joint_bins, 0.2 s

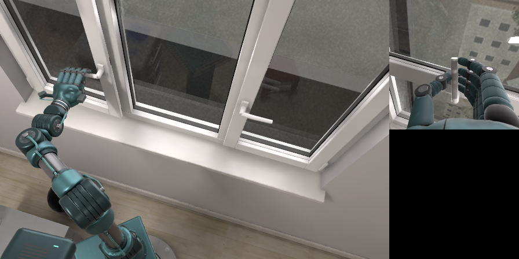R joints -20 3 106 58 1 3, 586 -93 1328, 76 -63 -19, 29 6 96, 10, tips 0 -14 144, 35 15 146, 12 15 146, -12 14 146, -35 13 146. Camera -259 -84 2418, 39 -24 -89, -42 -90 6

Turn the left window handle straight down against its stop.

132 127 129 121 126 127 0 128 128 128 128 128 128 128 128 128 128 128 128 128 128 128
